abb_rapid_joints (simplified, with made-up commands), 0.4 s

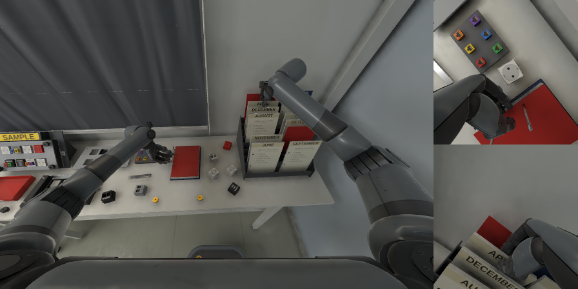R joints 51 46 -38 86 43 -70 36, 728 -227 312, 4 1 -100, 100 4 4, 2, tips 16 36 124, 24 53 125, 6 54 125, -13 54 122. L joints 30 45 -37 76 71 -74 111, 593 260 63, 5 -82 -57, 3 -57 82, 15, tips 17 -31 123, 25 -62 125, 6 -63 125, -14 -63 121. Torso joints 722. Base. Head 0 50. Camera 127 0 722, 64 0 -77, 0 -100 0
T_ROB_R: MoveAbsJ [50.6,45.7,-37.5,85.6,42.9,-70.3,36.3], v10, fine, tool0;
T_ROB_R: g_MoveTo 1.7;
T_ROB_R: Set_thumb [16.4,35.6,123.9];
T_ROB_R: Set_index [24.0,53.5,125.0];
T_ROB_R: Set_middle [5.6,54.3,125.0];
T_ROB_R: Set_ring [-13.2,54.2,121.7];
T_ROB_L: MoveAbsJ [29.7,45.5,-36.5,76.0,71.4,-74.0,111.1], v10, fine, tool0;
T_ROB_L: g_MoveTo 14.9;
T_ROB_L: Set_thumb [17.1,-31.2,123.5];
T_ROB_L: Set_index [24.9,-62.5,125.1];
T_ROB_L: Set_middle [5.6,-62.6,124.8];
T_ROB_L: Set_ring [-14.0,-62.9,120.5];
Set_torso [722.2];
Set_base [0.0,0.0,0.0];
Set_head [-0.1,50.4];

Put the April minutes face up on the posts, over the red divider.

T_ROB_R: MoveAbsJ [52.5,46.3,-37.4,85.6,44.6,-72.3,36.0], v40, fine, tool0;
T_ROB_R: g_MoveTo 0.0;
T_ROB_R: Set_thumb [21.5,69.7,107.3];
T_ROB_R: Set_index [22.2,35.5,115.7];
T_ROB_R: Set_middle [5.6,45.6,120.1];
T_ROB_R: Set_ring [-12.2,47.1,119.1];
T_ROB_L: MoveAbsJ [32.0,44.3,-43.3,77.3,60.0,-75.9,119.9], v80, fine, tool0;
T_ROB_L: g_MoveTo 15.0;
T_ROB_L: Set_thumb [17.1,-30.9,123.5];
T_ROB_L: Set_index [24.8,-62.1,125.2];
T_ROB_L: Set_middle [5.6,-62.4,124.7];
T_ROB_L: Set_ring [-14.3,-63.0,120.5];
